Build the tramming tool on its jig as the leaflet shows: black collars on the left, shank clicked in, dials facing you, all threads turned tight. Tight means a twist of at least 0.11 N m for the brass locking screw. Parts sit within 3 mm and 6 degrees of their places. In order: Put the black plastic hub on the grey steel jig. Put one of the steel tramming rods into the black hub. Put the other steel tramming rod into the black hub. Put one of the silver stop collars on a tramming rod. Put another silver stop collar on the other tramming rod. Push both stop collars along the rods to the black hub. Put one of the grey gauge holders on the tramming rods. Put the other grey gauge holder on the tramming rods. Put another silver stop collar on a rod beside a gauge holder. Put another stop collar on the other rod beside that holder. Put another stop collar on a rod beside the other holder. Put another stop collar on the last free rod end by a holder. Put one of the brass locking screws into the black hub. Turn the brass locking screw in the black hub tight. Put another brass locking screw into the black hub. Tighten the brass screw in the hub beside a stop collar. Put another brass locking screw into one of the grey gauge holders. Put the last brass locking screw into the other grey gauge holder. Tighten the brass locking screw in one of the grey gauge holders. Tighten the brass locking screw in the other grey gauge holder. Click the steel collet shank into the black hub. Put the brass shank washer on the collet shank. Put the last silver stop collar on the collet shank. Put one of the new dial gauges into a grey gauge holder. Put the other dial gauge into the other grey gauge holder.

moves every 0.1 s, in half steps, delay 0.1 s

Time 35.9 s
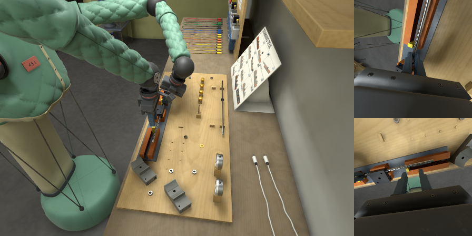C543 R468652415500600500486500401030e410511340 L476665460456590506589544487008e463585573

hold
L498496500
hold
hold
hold
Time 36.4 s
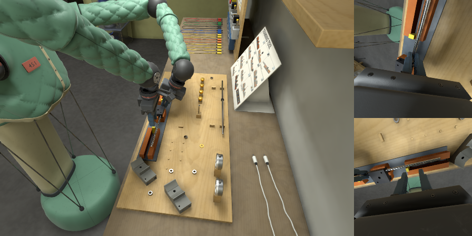C543 R468652415500600500486500401030e410511340 L476665458456590506589544487008e463585572

hold
L498498500
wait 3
L498496498
L497496494
L497496490
L497496490
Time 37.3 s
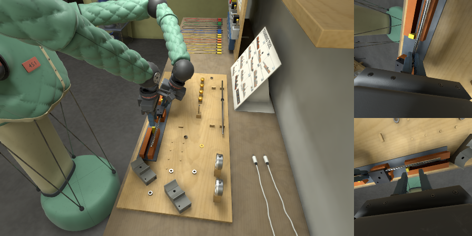C543 R468652415500600500486500401030e410511340 L476665457456590506589544487008e463585571

L498496500
hold
hold
hold
hold
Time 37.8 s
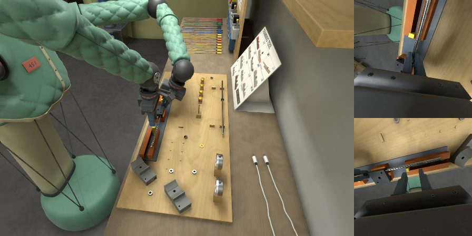C543 R468652415500600500486500401030e410511340 L476665457456590506589544487008e463585571

hold
L498498500500500500511
hold
hold
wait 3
L508476497
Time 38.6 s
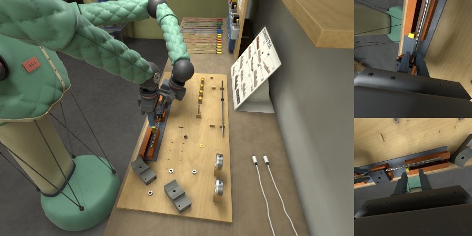C543 R468652415500600500486500401030e410511340 L476665457456590506589544487019e463585571

L522456498
L545454506500498496500
L568470518499498492503e503486490
L599486531497500486500e503492492
L624498541496500480507e502498496
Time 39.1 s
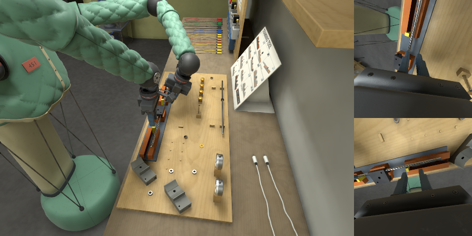C543 R468652415500600500486500401030e410511340 L487658459459591506590541488020e463581572

L639504548495500472500e500502500
L641508548497500466500e502504496
L639504546497500462500e502500496
L639502546497500462500e503502492
L637504548495500468500e507512485
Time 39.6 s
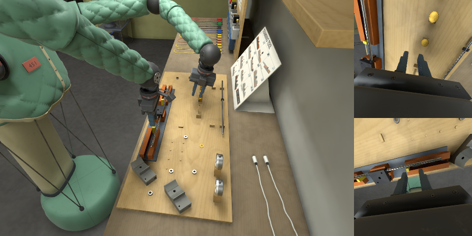C543 R468652415500600500486500401030e410511340 L522660471484599502598517487026e462579574

L633504546496500474500e512520475
L604514537498500482500e513524469
L566522522501500488500
L531516509
hold
